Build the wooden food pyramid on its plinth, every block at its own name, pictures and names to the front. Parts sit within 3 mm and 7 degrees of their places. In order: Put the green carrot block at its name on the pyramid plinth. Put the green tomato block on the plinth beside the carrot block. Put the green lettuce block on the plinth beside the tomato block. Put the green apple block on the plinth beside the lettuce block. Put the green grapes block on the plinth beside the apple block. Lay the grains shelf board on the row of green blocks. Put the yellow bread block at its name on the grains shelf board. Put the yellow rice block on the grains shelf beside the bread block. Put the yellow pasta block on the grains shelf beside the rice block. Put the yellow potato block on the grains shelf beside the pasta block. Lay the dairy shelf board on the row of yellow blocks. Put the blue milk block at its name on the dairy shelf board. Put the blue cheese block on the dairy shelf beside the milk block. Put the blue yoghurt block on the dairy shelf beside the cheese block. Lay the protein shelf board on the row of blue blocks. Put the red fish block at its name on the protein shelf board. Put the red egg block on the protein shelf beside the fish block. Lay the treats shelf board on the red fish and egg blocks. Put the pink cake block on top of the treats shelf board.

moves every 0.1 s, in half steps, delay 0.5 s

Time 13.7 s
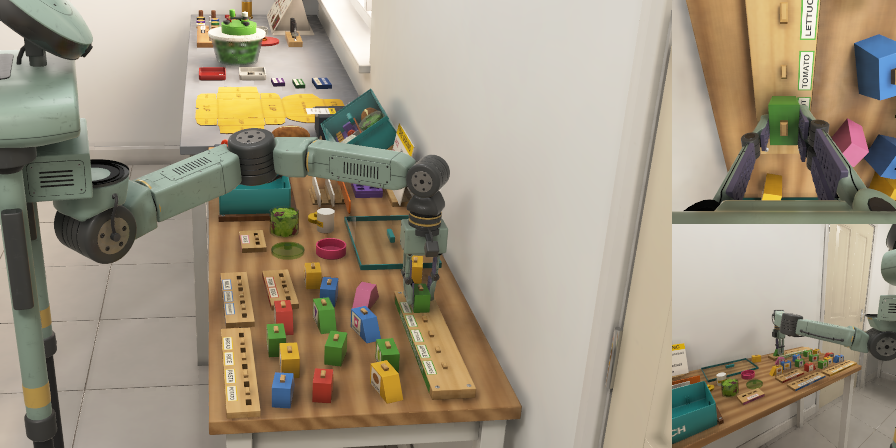C524 R547723671500600500401500488031e462665700

hold
hold
R501492498
R501480498
R498458496
R491438492
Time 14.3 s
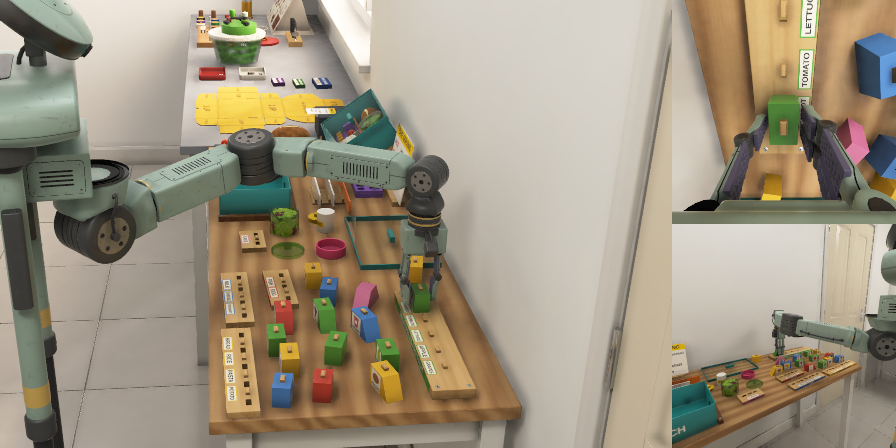C524 R547723671500600500401500488043e462665701

R473434475500506500500
R449452448500512500500
R431474428500514500500
R423492423500516500500
R420500419499518502500
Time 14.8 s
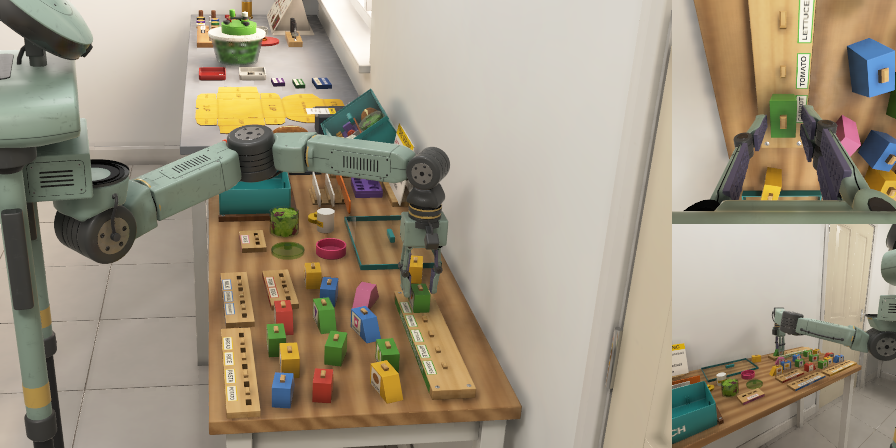C524 R547717671500600500401500488043e462663700

R421502417499518502500
R418500415499516502500
R419500418499516502500
R424508421499516502500
R431520428499516502500
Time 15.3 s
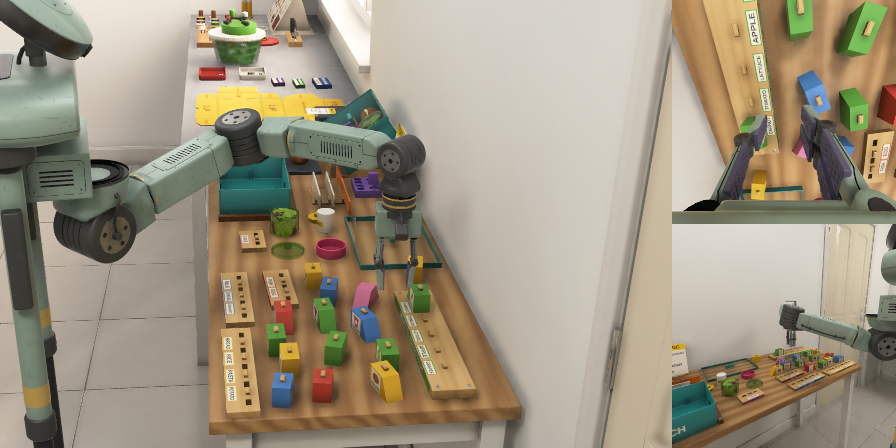C524 R532708655501600500400501500043e456656704

R449528446499512502500
R469532470
R490526489
hold
hold
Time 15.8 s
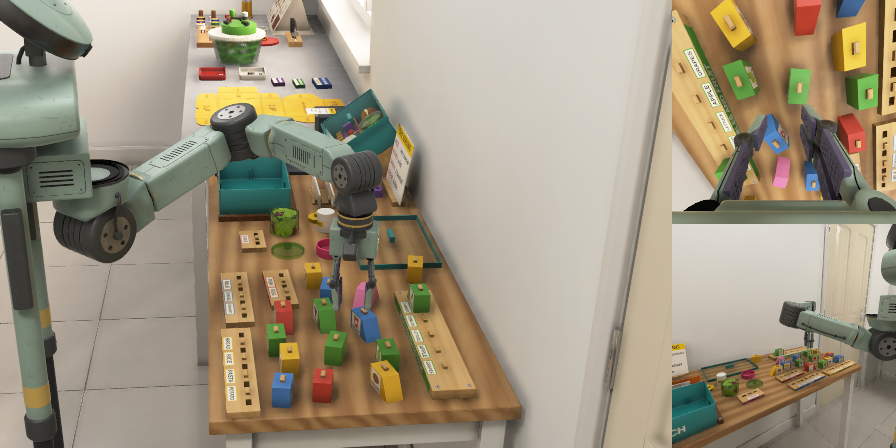C524 R511709634501600501401500515043e455653704

R500500500
hold
hold
R499512497
R499524497500502500500
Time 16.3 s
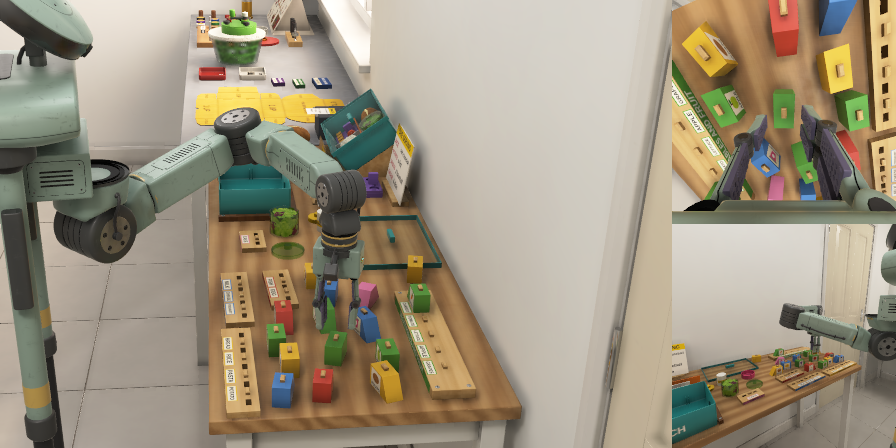C524 R506715628500600500402500518043e456655704

R499538497
R500546500
R500544500
R500536500
R500524500
R500514500
R500506500
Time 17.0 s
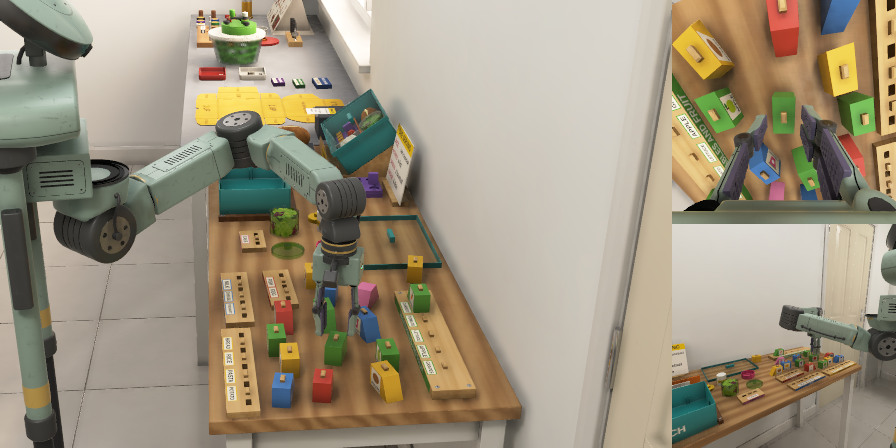C524 R506719628500600500402500519043e457657704

hold
R500500500500500500460
R500500500500500500460
R500500500500500500460
R500500500500500500461
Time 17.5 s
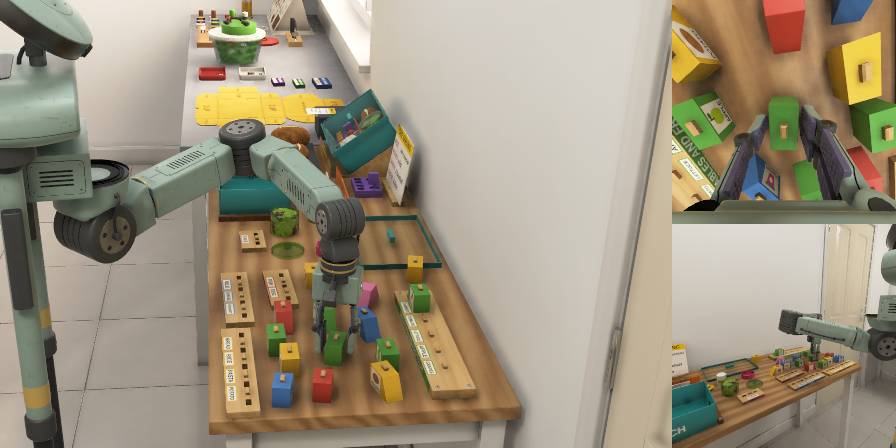C524 R506728628500600500402500519043e458661704

hold
hold
hold
hold
hold
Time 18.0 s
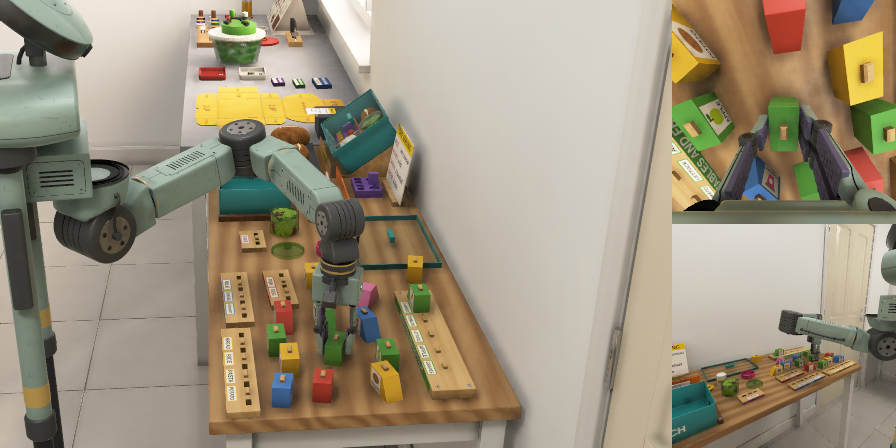C524 R506728628500600500402500519032e458661704

hold
R500486500
R500470500
R500442500
R503420502500498500500
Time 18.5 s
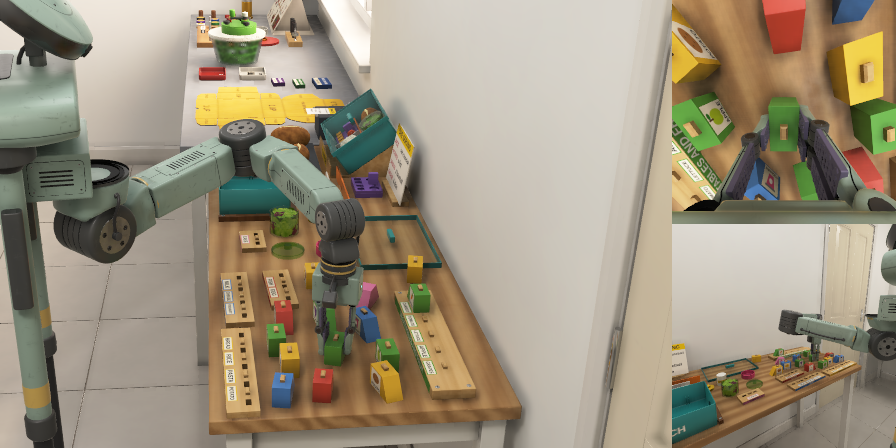C524 R506728628500600500402500519031e458661704

R517412510500496500500
R535422523500492500500
R562448540500488500500
R585474553500484500500
R592494560500480500500
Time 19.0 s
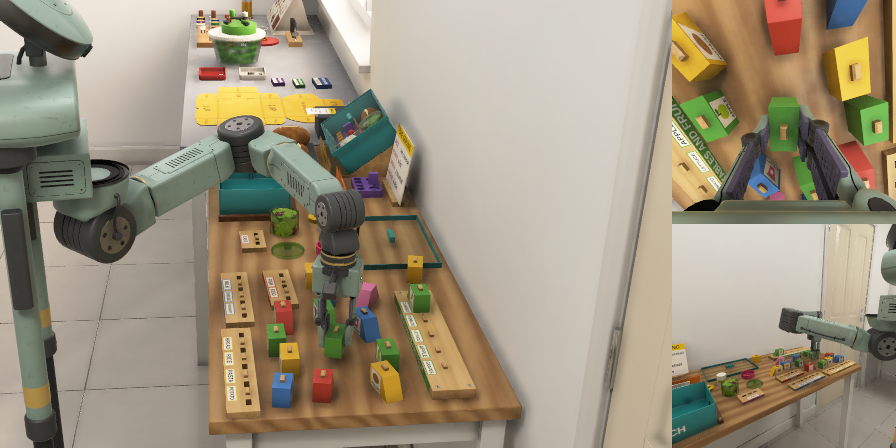C524 R506722628500600500402500519031e457658704

R596500562501480498500
R596502562501480498500
R595504560501480498500
R589510558501480498500
R577516551502484497500
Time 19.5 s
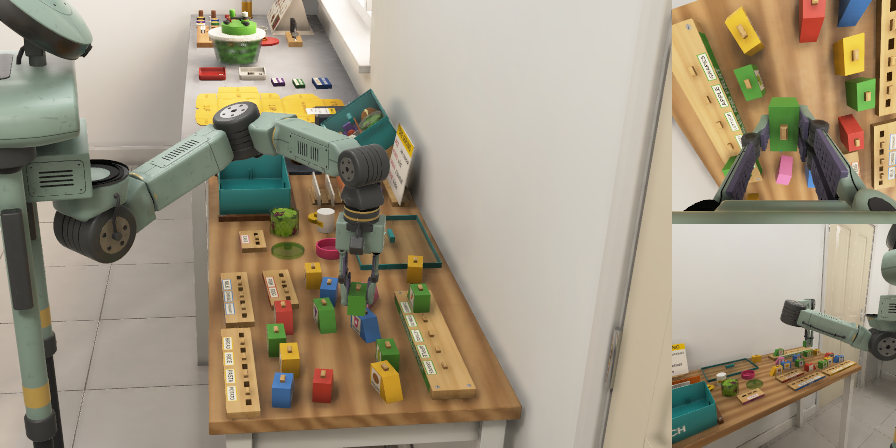C524 R518705636499600499401500511031e457652702

R552522534502490497500
R527524517501494498500
R510516506
R503506502
hold
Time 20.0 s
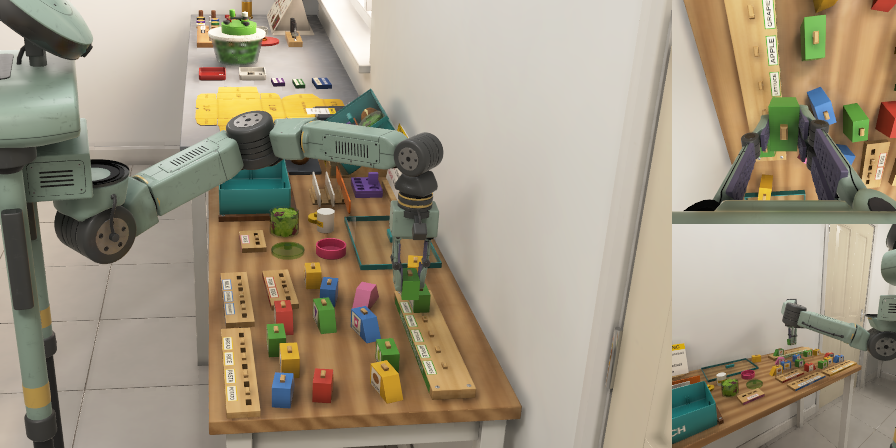C524 R542705652499600499400499493031e464655695

hold
hold
R498508499
R498518499
R500532500
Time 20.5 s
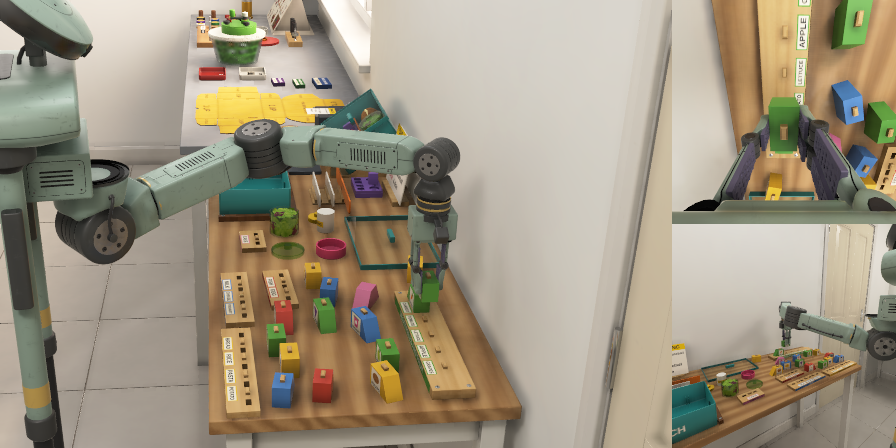C524 R549709657500600499401500487031e467657692

R500538500
R500542500
R500538500
R501528498
R500518500
R500514500
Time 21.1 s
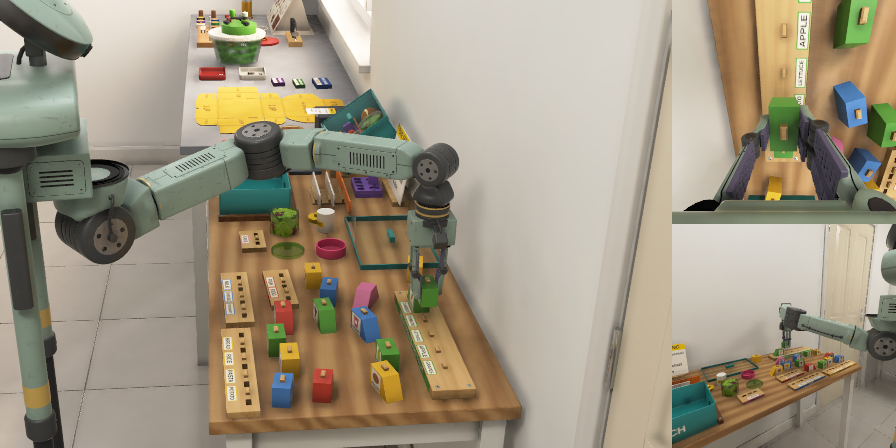C524 R549713656500600499401500487031e467659693

R500512500
R500508500
hold
hold
R500504500500500500512
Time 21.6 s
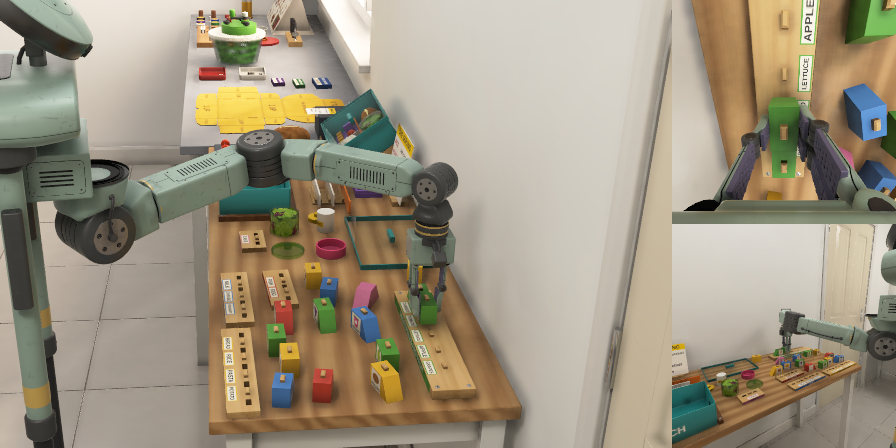C524 R549722656500600499401500487031e467663694

hold
hold
R500498500
hold
hold
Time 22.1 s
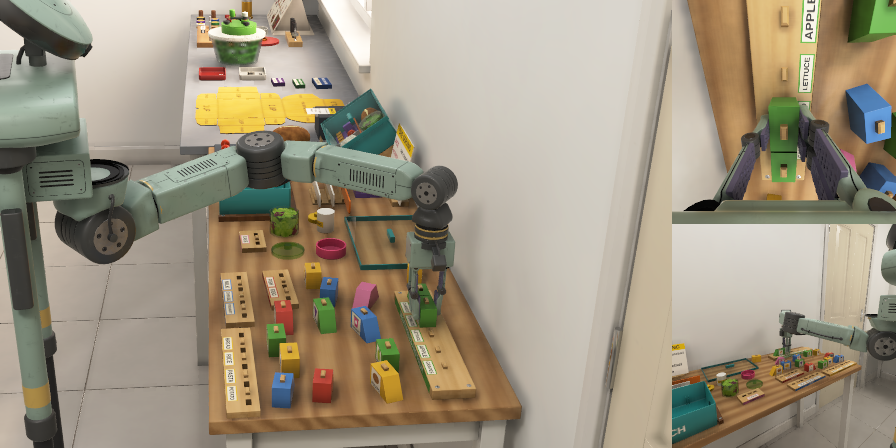C524 R549723656500600500401500487031e467664694

R500494500
R500482500
R498464499
R494442499
R476436493
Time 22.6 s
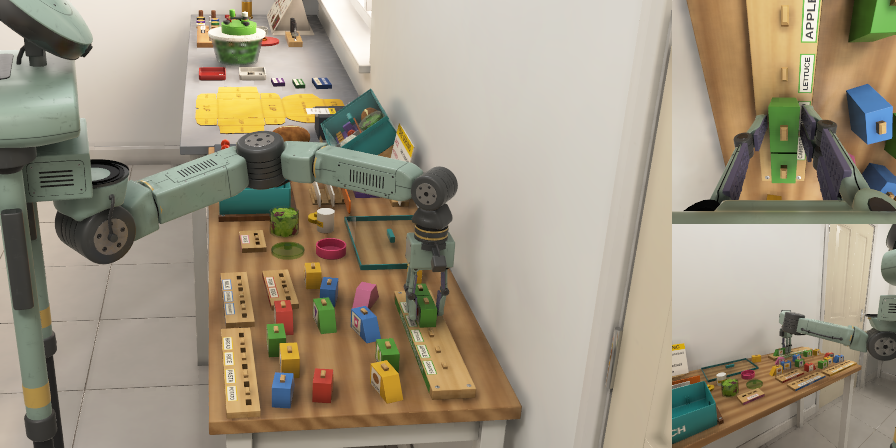C524 R549723656500600500401500487043e467664694

R445448483
R418468476
R404484473
R401498471
R396502467
